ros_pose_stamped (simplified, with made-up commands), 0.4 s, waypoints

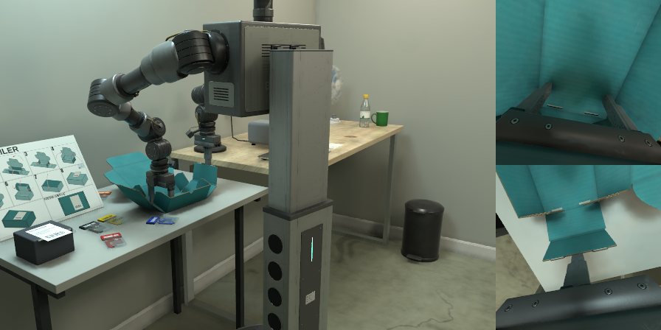R 451 -78 122, 0 -1 -100, 99 16 0, 0. L 413 179 15, 0 0 -100, -99 -17 0, 96. Base. Camera -986 1016 568, 71 -66 -25, -68 -74 0
right_pose: {position: {x: 0.4513, y: -0.0780, z: 0.1220}, orientation: {x: 0.649, y: 0.760, z: -0.002, w: 0.004}}
right_gripper: {position: 0.0000}
left_pose: {position: {x: 0.4129, y: 0.1786, z: 0.0148}, orientation: {x: -0.764, y: 0.645, z: 0.000, w: 0.000}}
left_gripper: {position: 0.0962}
base: {forward: 0.0000, left: 0.0000, turn_left: 0.000}

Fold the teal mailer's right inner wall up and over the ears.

right_pose: {position: {x: 0.4543, y: -0.0844, z: 0.1202}, orientation: {x: 0.649, y: 0.760, z: -0.002, w: 0.003}}
right_gripper: {position: 0.0004}
left_pose: {position: {x: 0.4116, y: 0.1784, z: 0.0059}, orientation: {x: -0.764, y: 0.645, z: -0.002, w: -0.001}}
left_gripper: {position: 0.0964}
